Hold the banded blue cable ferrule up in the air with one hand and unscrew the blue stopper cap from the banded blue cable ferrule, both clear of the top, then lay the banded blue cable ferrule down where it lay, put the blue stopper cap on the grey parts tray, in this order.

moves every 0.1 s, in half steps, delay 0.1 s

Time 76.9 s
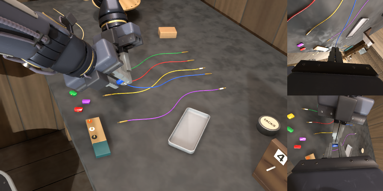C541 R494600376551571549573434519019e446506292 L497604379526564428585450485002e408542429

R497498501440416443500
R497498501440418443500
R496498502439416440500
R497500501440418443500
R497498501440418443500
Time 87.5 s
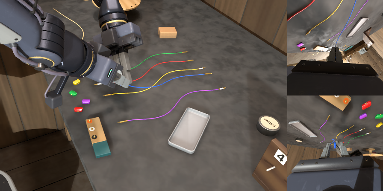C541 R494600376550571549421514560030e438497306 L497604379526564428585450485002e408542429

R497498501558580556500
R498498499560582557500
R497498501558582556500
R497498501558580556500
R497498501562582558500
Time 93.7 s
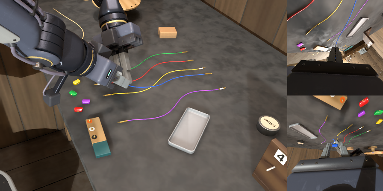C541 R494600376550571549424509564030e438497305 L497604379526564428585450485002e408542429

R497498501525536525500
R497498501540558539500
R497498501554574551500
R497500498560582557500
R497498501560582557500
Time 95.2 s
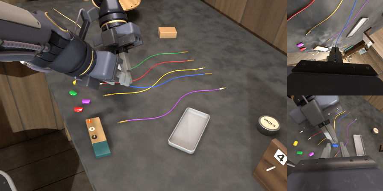C541 R494600376550571549583475450030e449514284 L497604379526565428585450485002e408542429

R497498501518524517500
R498498499504508505500
hold
hold
R497498501501498498486
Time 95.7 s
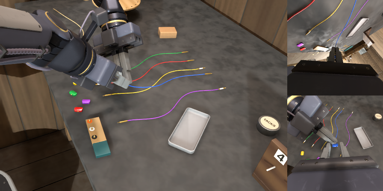C541 R494600376551571548575490435030e451518282 L497604379526564428585450485002e408542429

hold
R497498501500500500500
hold
hold
hold
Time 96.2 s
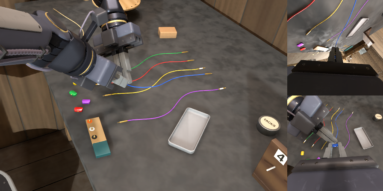C541 R494600376551571549576490435020e451518282 L497604379526565428585450485002e408542429

R497498501498496496500
R497498501486482488495e500496504
R497498501474464474500
R497498501459442458500
R497498501446426449500
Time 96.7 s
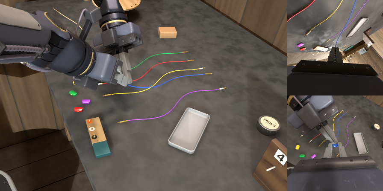C541 R494600376551571549584471454019e451516283 L497604379526564428585450485002e408542429

R496498500440418443500
R496496500439416440500
R498498499440418443500
R497498501440416443500
R496496500440416443500e485478526
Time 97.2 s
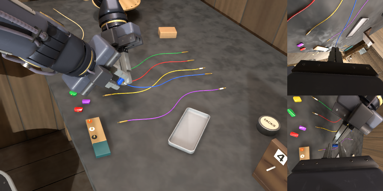C541 R494600376551571549553429547019e445505293 L497604379526565428585449485002e408542429

R496496500442418444500
R497498501441416441500
R497498501441416441500
R496496500442418444500
R496496500442418444500
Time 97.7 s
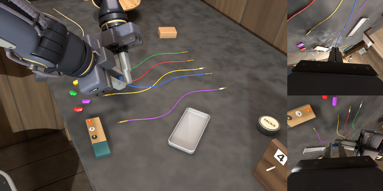C541 R494600376550571550462466586019e441500300 L497604379526565428585450485002e408542429

R496496500441416441500
R496496500441418441500
R496498500442418444500
R496496500440418443500
R496496500443418442500
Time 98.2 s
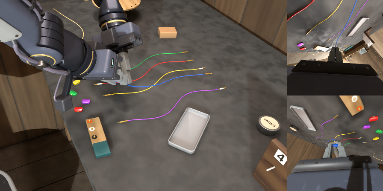C541 R494600376550571549413541529019e437496307 L497604379525564428585450485002e408542429

R496496500443418442500
R497498498454434456500
R498498499466452467500
R498498499483476481500
R497498501
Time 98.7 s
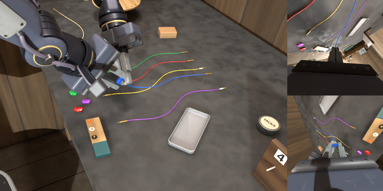C541 R494599376550571549443570457019e435494311 L497604379526565428585450485002e408542429

hold
hold
R497494498
R493492496
R491490492496498500500
R490486490493496501500
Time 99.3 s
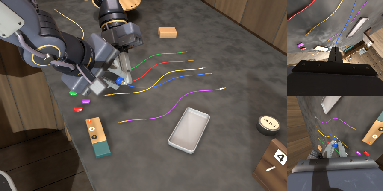C541 R493599375550571549444570456019e434493311 L497604379526565428585450485002e408542429

R489480475487492499500 L496500500503502499500
R491474458480488498500 L496502500507504499500
R498476446479484497500 L494502499513506498500
R507484439476484498500 L489506499516510495500
R515490437474484497500 L488510498524514495500
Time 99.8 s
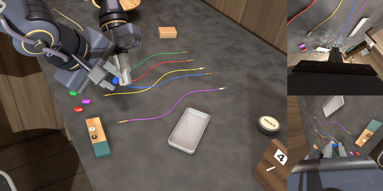C541 R492594367547577544450564441019e425490306 L497605379524568431584450480002e408542427

R519494437474482497500 L488514498528516495500
R522498437474484497500e497500498 L488514498532518495500
R526500439474484497500 L487518499535520495500
R525500443474482497500 L487518499536522493500
R526504441474484497500 L489520499536522493500
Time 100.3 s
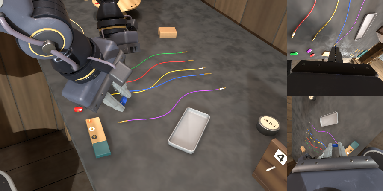C541 R498593349543585531463548420019e422490303 L494609378518584448576455453002e409537419

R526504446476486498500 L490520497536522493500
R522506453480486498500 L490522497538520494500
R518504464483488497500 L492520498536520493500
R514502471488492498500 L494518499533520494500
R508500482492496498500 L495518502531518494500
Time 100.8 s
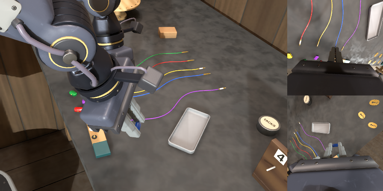C541 R505594335541589519476530408019e425491303 L492615378516596477561472426002e410533406

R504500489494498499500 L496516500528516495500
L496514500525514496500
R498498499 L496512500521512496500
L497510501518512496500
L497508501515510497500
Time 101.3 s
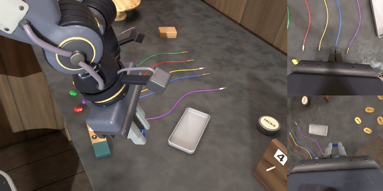C541 R507595332541590515478526406019e426491304 L492620378518598499548490413002e410533395

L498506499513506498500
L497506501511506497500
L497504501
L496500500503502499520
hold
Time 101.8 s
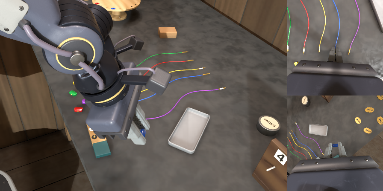C541 R506595332541590516478526406019e426491304 L492622378520598509542499409002e410534390

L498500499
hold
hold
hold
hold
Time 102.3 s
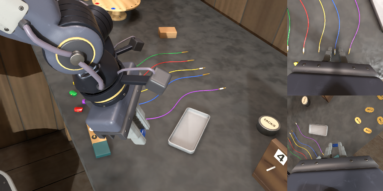C541 R506595332541590516478526406019e426491304 L492623378520598509542500409022e410534390

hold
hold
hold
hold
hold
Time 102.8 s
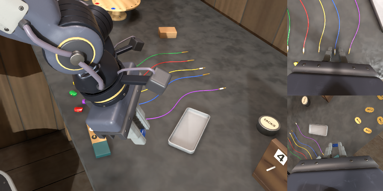C541 R506595332541590516478526406019e426491304 L492623378520598509542500409022e410534390

hold
R503498506498498499500 L496486502501500498500
R512498516496498500500 L494472503500500496500
R524498530494496499500 L487454511497502494500
R538498542489494499500 L477438521496502491500
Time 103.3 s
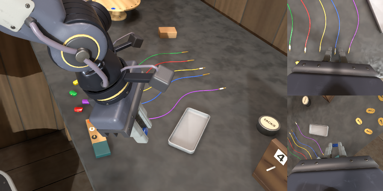C541 R507595333541590515479525406019e427491305 L492621378521597509542500409022e409531390

R550500554487494499500 L464434535497500489500
R560504564483492497500 L454436545497500489500
R563514568483490497500 L447446553495502488500
R560522564483492497500e556538580 L443456555495502488500
R554534556483492497500e551544580 L442462557497500489500
